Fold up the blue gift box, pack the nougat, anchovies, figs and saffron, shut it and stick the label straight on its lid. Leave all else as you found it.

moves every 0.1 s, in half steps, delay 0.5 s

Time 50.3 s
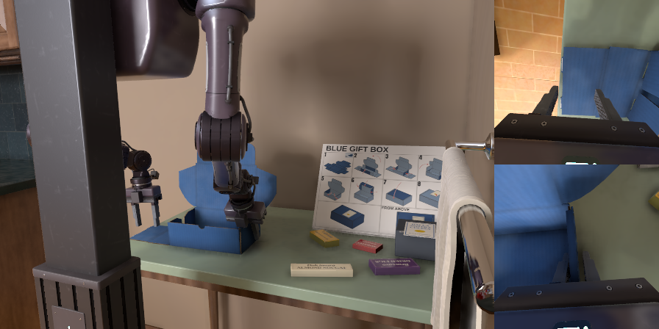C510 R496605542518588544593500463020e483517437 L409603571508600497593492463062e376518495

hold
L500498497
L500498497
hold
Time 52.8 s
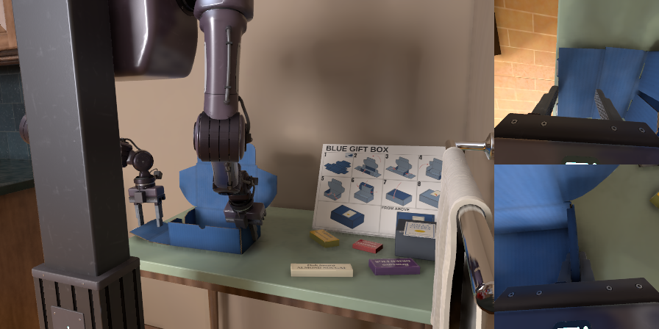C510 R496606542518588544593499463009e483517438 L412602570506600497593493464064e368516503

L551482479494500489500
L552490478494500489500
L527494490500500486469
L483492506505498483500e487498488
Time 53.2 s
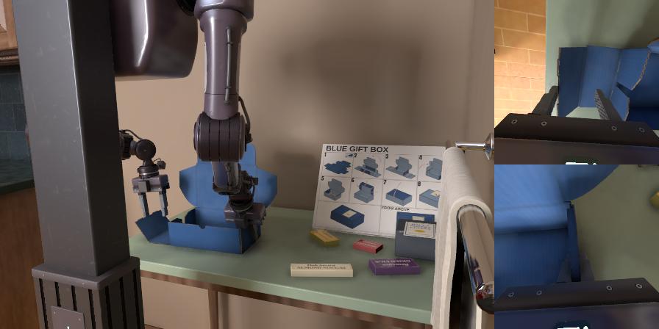C510 R496606542518588544593499463009e483517438 L418593568511599496593488464063e374518499

L444494521508496477500e472498489
L424498530509494473500
L419508533509494470500
L417522531508494472500
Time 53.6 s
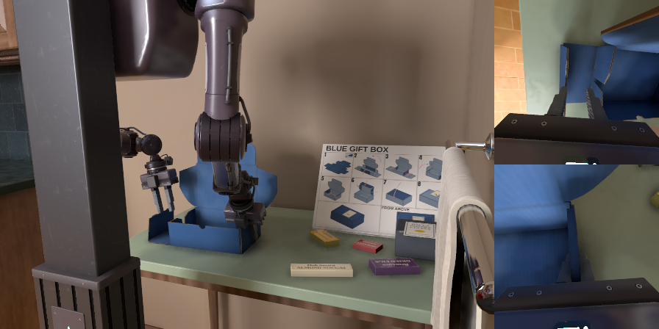C510 R496606542518588544593500463009e483517438 L428589564519598493591480465026e382519496

L424540530508494477500
L437556525507494481500
L463562515505494489500
L496558501503496497540
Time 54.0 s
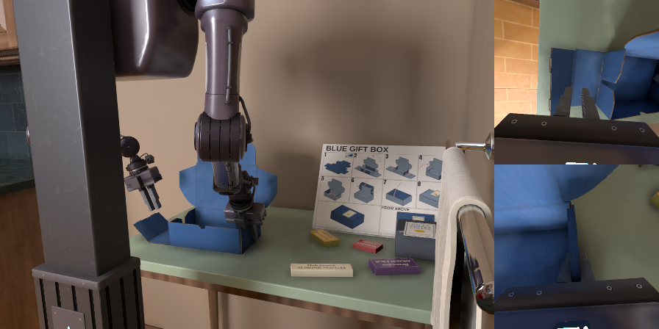C510 R496606542518588544593500463009e483517438 L415589569536593500588466466016e377518494

L527534487500500500540
L545502479501500501540
L556478476501500501540
L565466473500500500540
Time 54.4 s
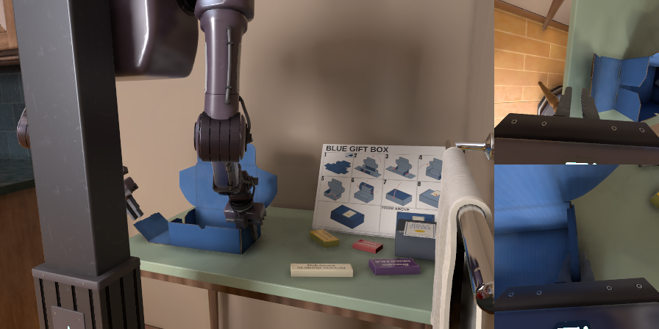C510 R496606542518588544593499463009e483517438 L399599575551586507582453468016e368517498

L567460473500500500536e535504458
L570458473
L572462475503498500500
L576472476506496497500
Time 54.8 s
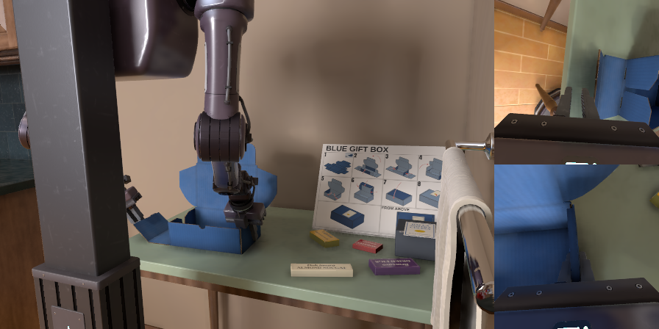C510 R496606542518588544593499463009e483517438 L404604573552585508582453468016e370517498

L577482477507496496500
L579490479508496497500
L575496480508496497500
L568500482506496497496
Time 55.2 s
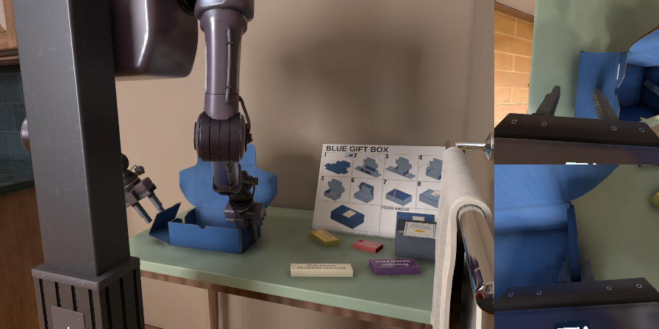C510 R496606542518588544593499463009e483517438 L420595567551585508582453468056e376518488

L548508491510496507500
L524520501519496524488
L510528507522496532500
L506530508523498534477
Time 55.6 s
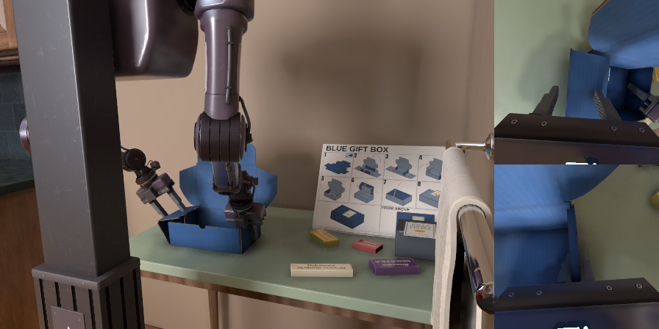C510 R496606542518588544593500463009e483517438 L437591562553583514582453468062e382517479

L502532510525498535500
L506534506522500535490
L500534508522500535490
L497530509519502535490
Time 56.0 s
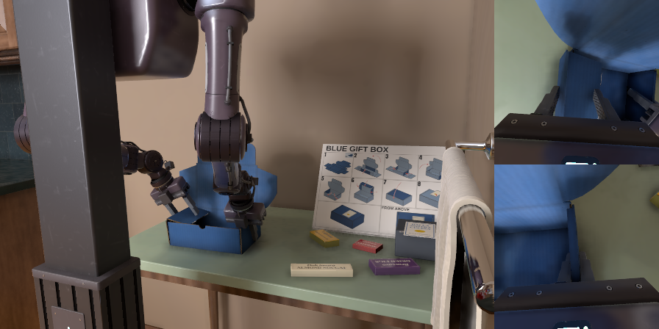C510 R496606542518588544593500463009e483517438 L445594561543587524588466466052e381516474

L490522510512502525490
L492520509506500511490
L490518510501500504490
L492516509500498503490
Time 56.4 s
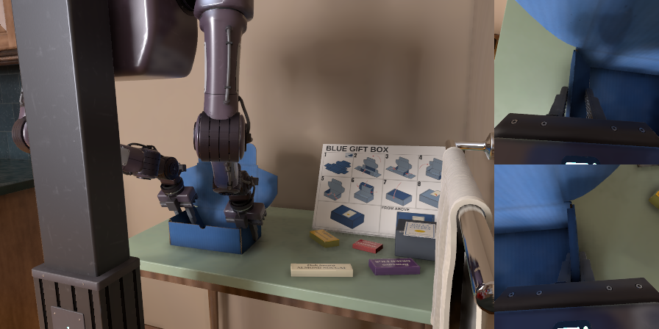C510 R496606542518588544593499463009e483517439 L444599563518589541593497464028e376517480

L493514507500498497491
L494512506497498492492
L497510506496498487500
L497508506496496487500
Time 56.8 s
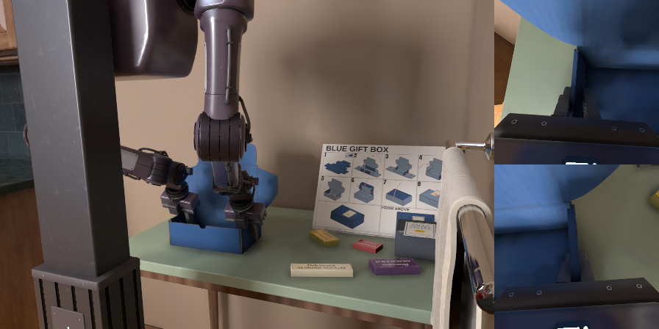C510 R496606542518588544593499463009e483517439 L443601564507587548592513463020e377518487

L494508506497496492500
L494508506500498497500
L493508507500498500497
hold
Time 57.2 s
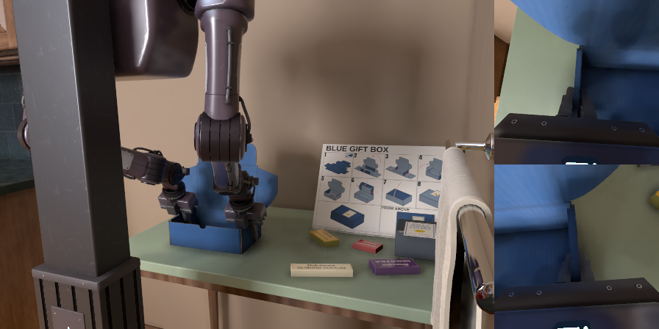C510 R496606542518588544593500463009e483517438 L442601564514588545592505462010e375517485

hold
L494508506
L499516504500500500500
L501526504501500501500
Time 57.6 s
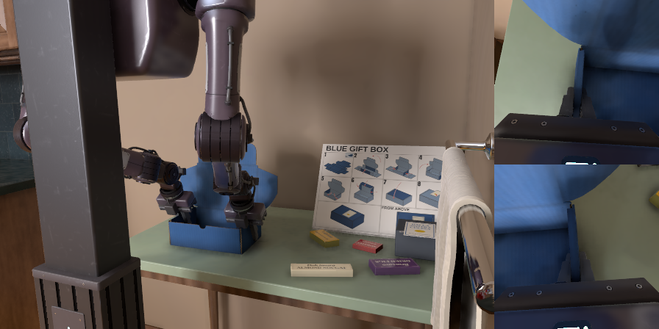C510 R496606542518588544593500463009e483517438 L443601564518588543593499463009e375517482

L503536503
L503544503
L501550501
L501552501
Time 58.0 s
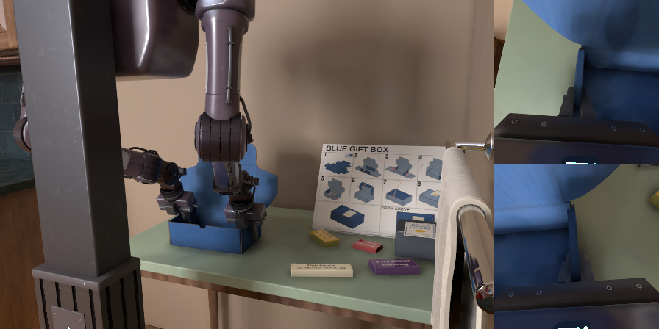C510 R496606542518588544593500463009e483517438 L442601564518588543593500463009e375517483

L500554500496498501500
L500548497496498501504
L500546497
hold
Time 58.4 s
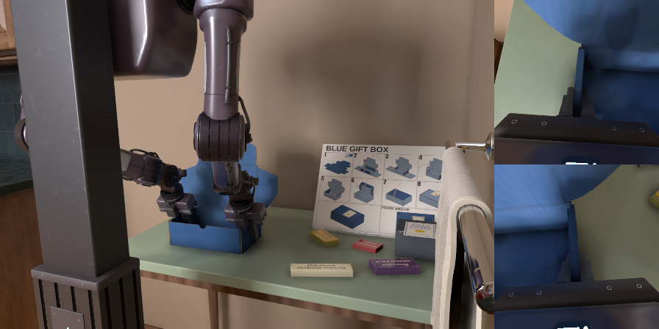C510 R496606542518588544593499463009e483517439 L443603564518587545593500463009e376517483

hold
hold
hold
hold
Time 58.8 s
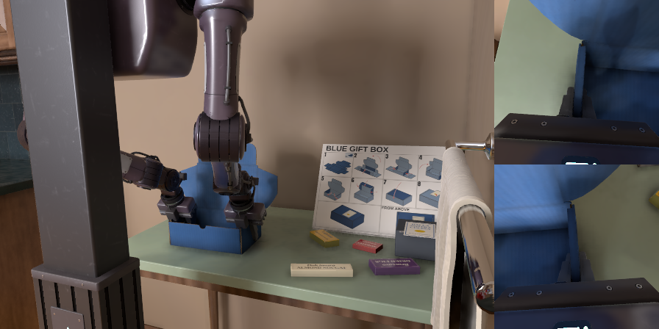C510 R496606542518588544593499463009e483517439 L443606565518587545593500463009e377517484

hold
hold
hold
R500502500 L501512499
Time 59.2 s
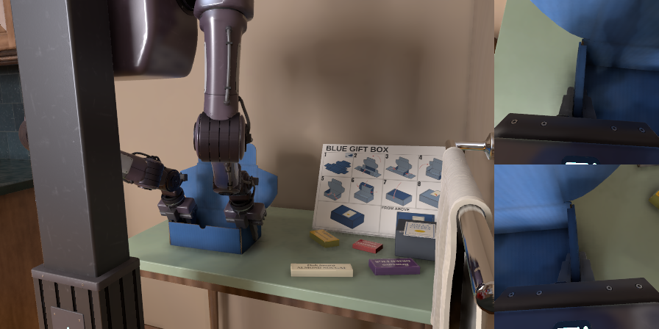C510 R496606542518588544593499463009e483517439 L443606564517588544593500463010e377517485

R501492499 L501490499
R501490499499498501500 L501484499
R500492497
hold
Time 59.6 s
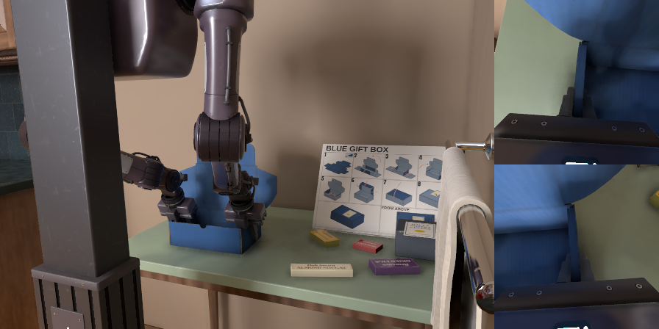C510 R496606542518588544593499463009e483517439 L443606564517588544593500463009e377517485

L499498499
hold
hold
L497498500
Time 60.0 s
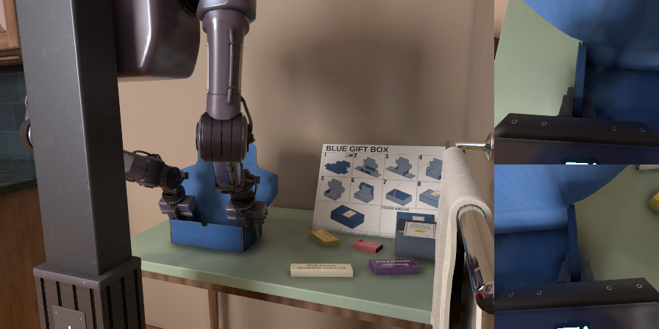C510 R497605543517588544593500463009e484517437 L443605565517589543593500464009e376518483

R497502500
L497498497
hold
hold
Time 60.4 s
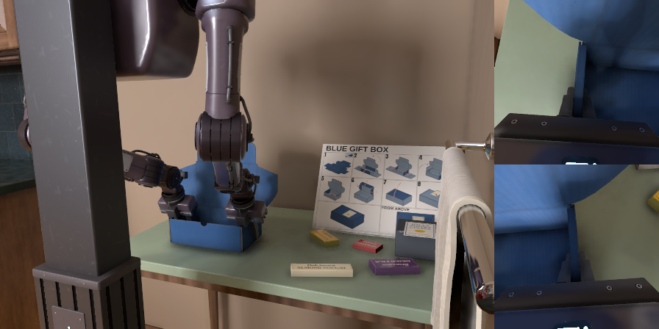C510 R496604542517588544593500463009e483517437 L443604564517588544593500463009e376517483

hold
B500496500
B500484500
B500469500
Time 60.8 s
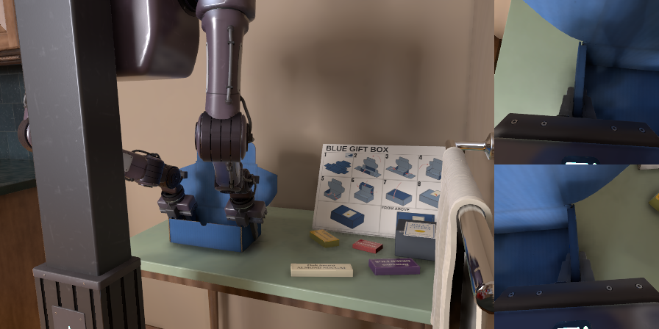C510 R496604543517588544593500464009e483517437 L442604564516588544593501464009e376517483

B500459500
B500457500
B500462500
B500475500
hold
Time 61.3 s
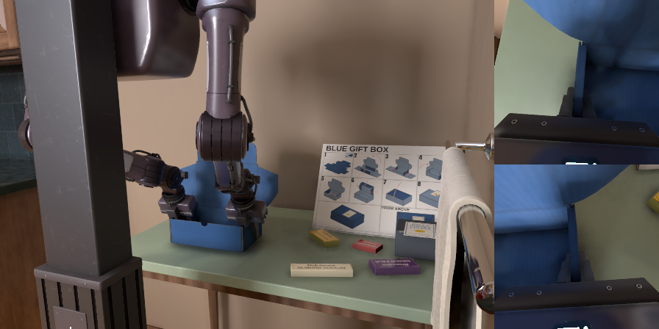C510 R497604542517588544593500464009e486517436 L444604564517588544593500464009e378517482

hold
hold
hold
hold
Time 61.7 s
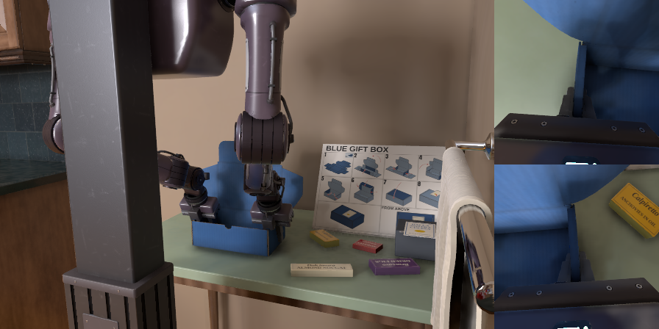C510 R516605534516588544593501464009e502517429 L463604556516588544593502464009e395517475

hold
hold
hold
hold
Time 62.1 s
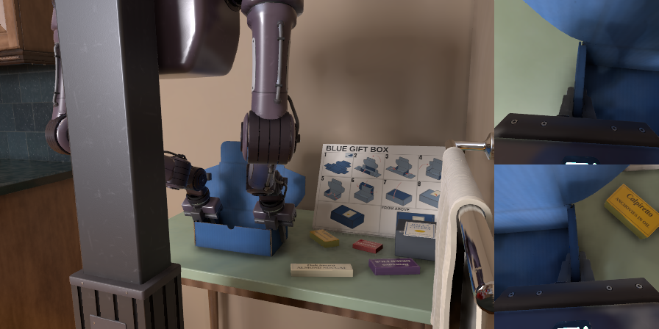C510 R515604535517588544593500464009e504517429 L462604556517588544593500464009e396517474

hold
R500506497 L500506500
R501512496499500499511 L504514499500500497511
R501508496
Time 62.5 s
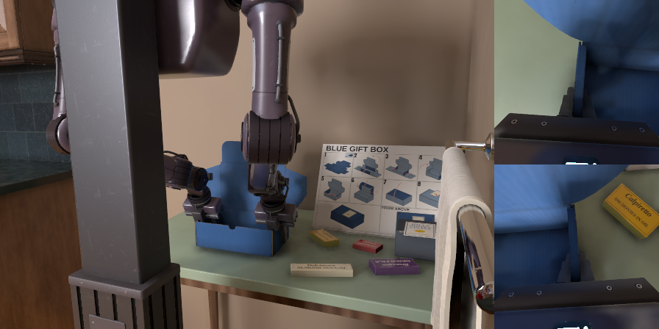C510 R517605534517588544593501464009e504517428 L464604555516588544593501464009e397517475

hold
L499502499
hold
hold
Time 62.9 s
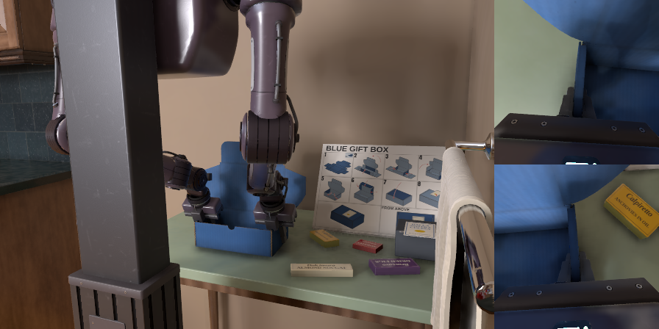C510 R517605534517588544593500464009e504517429 L463605556516588544593501464009e397517475

R499502499 L499502499501500501500
R499508499498500493500 L499510499504500507500
R499516499496500487500 L499518499506500514500
R499522499497500489500 L500524497504500513500
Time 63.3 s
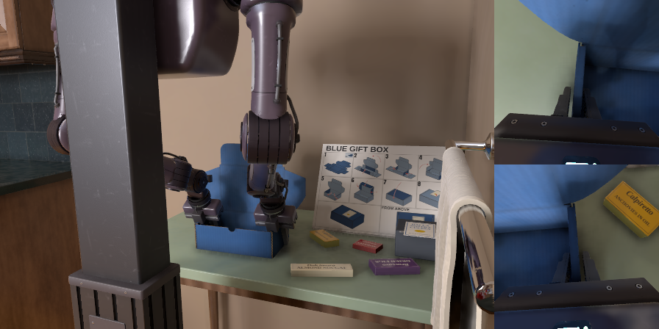C510 R517606534517588544593500463020e504517429 L464606556517588544593500464020e398517475

R494528500498500493500 L503528497
R494528500500500494500 L506528497503500503500
hold
R493526502
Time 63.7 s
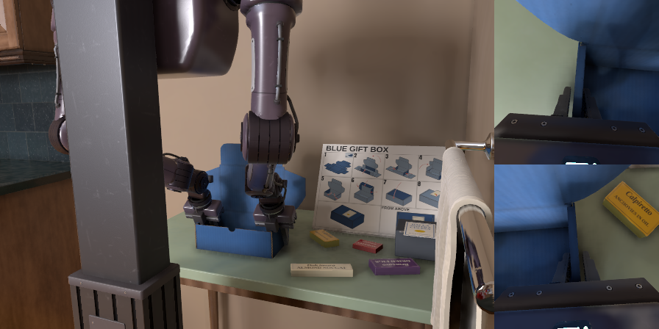C510 R517606534519588543593497463020e504517430 L464606556515588545593502464020e398517476

R493526502 L504526499506498503500
hold
hold
R494494509507502504508 L506494500503498491508
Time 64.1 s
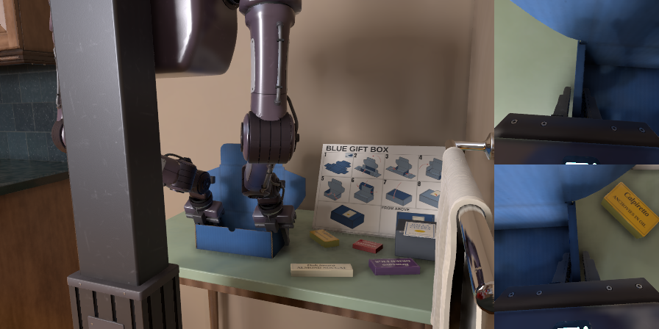C510 R518607533523589540593492464020e505518433 L463607556511589545593507463020e400518478

R496462510510502513500 L506462497498498484500
R499434501504502510500 L497440492497496492500
R494426475494500506540 L488432478494498500500
R492418456487498504500 L481422468489500506500
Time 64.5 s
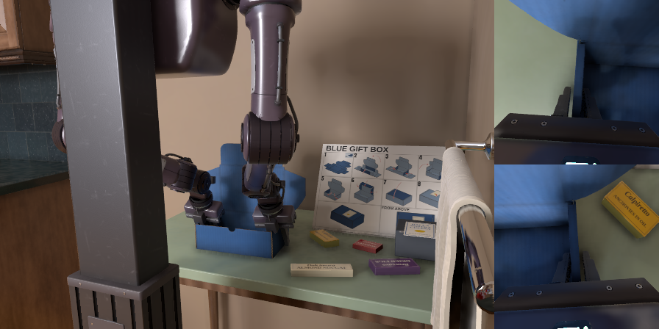C510 R517607533523589540593492464020e505518433 L463607556511589544593507463020e400518478

R495418451483492503500 L475418468486502506516
R506446453484474499500 L473432485493514493500
R519480454487456496500 L466452506503526483500e503476422
R522494454489448495500 L459462513510530479500
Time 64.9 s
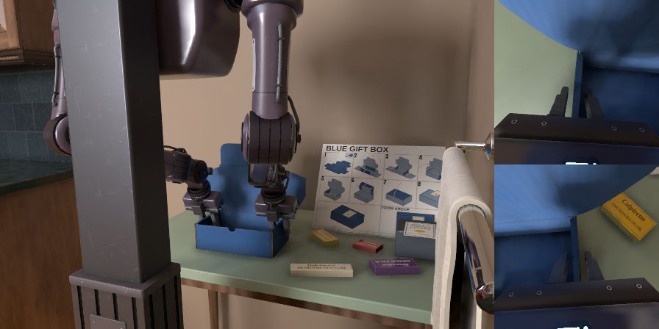C510 R517598534515591540593500464035e504517428 L463598555516590540593500464028e396517473

R522496454490448493500 L459466513511530477500
R522498457491450494500 L459470511511532477500e519496480
R522500460490452496500 L462472511512534476500e482504516
R525500451489442495500 L459464516512540470500e440510553
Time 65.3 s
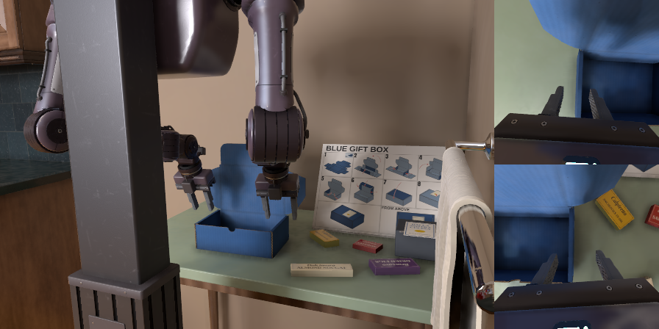C510 R517584523510595531597497478065e507515419 L458583550521592533590495457044e390514467

R530500440486430492500 L455448523514548466500e424510579
R534500433484424490500 L467438526515552462500e422504595
R537498433486420492500 L488436527516552460500e411490609
R537508433486420492500 L503434528516552460500e406476620
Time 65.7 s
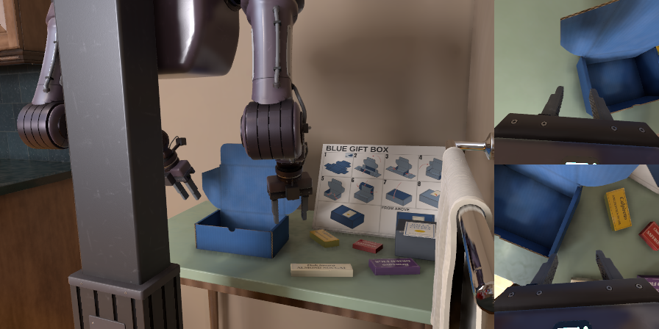C510 R522583513503596526598493517065e506512412 L449575553543584533576486436044e395511455

R538518437484422490500 L510434527516554460500e419464630
R537532450486426492500 L517434525518552461500e442456638
R531546466487430493500 L523436525516552463500e467450643
R519536477490454496500 L537446525514546466500e498454640
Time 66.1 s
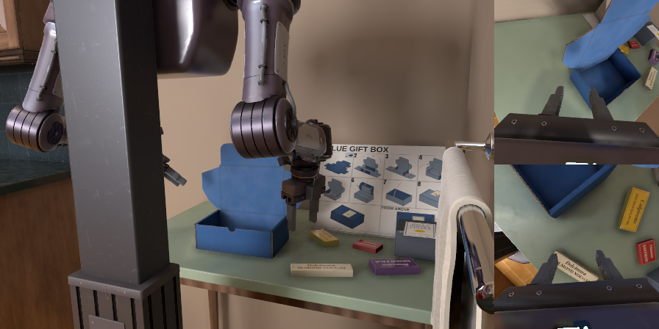C510 R528583502498599517580491560065e502512411 L442565558569568523549479415044e380512469

L554458524512538470500e528458630
L561468520511532474500e549462617
L558478515510528479500e560466602
L544488506508520486500e552474573
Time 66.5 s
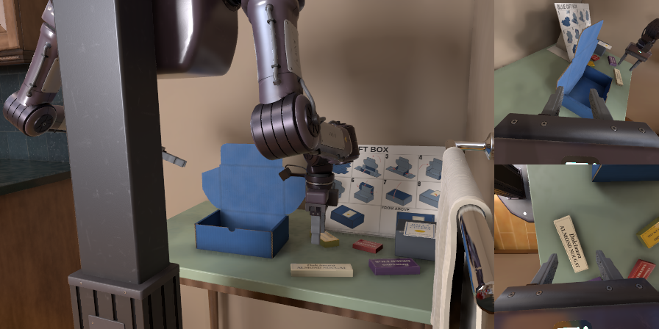C510 R537588489499600503525497597065e511512411 L444549565592539493500484401044e363505497

R500500497500500500500 L521494501e526486533
hold
hold
hold
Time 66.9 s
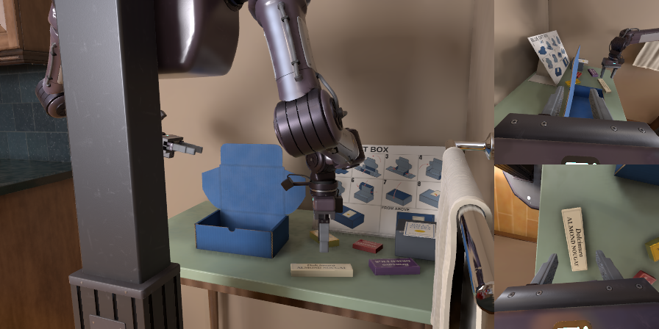C510 R539592487500600500511500599065e519510410 L456541570593520469470496405044e367496525

hold
hold
R501500499 L504498493
R503498497 L504498493
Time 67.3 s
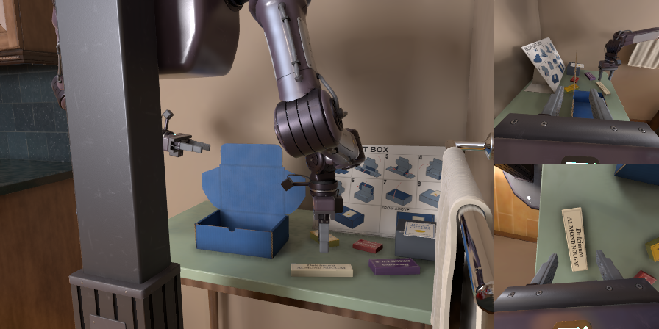C510 R539592487500600500511500599065e519510410 L460540571592517464464500407044e373492534

hold
hold
hold
R494520500500498500500
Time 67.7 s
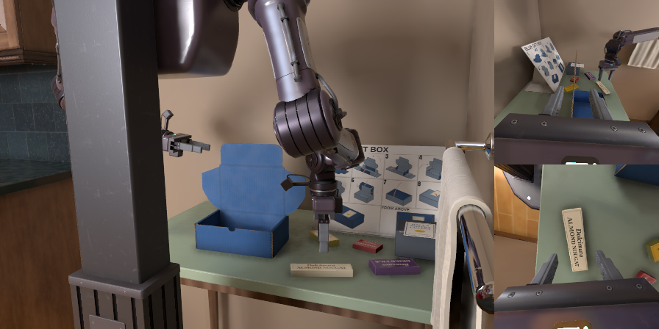C510 R539592487500600500511500599065e519510410 L460540571592517464464500407044e373492534

R493542502500496500500
R496552499501494499500
R496554499501496499497
R497552497
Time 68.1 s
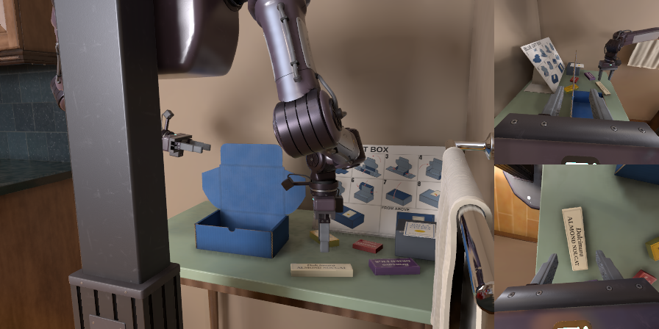C510 R539591487500600500511500599065e519510410 L460540571592518464464500407044e373493533

R499544499
R501524499
hold
R500498497500500500497
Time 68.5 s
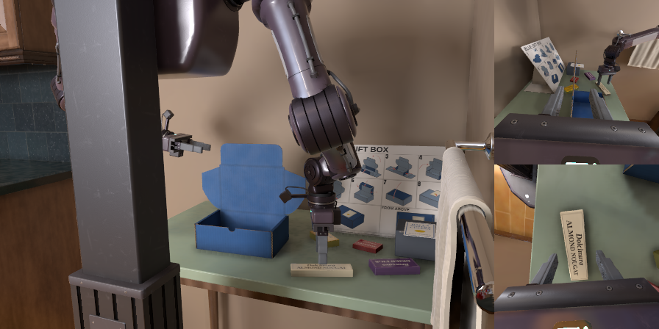C510 R538599487500600500509500600065e525509410 L460540571592518464464500407044e373493533

hold
R499500499500500500497
hold
R500498500501500501497
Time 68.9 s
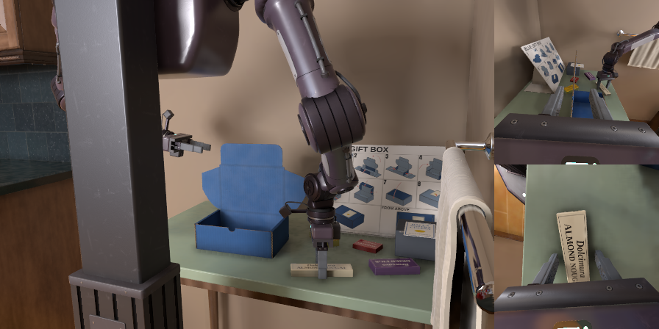C510 R538608487501600500508500600062e529509412 L460540571592518464464500407044e373493533

hold
R500500497500500500497
hold
R501500499500500500497
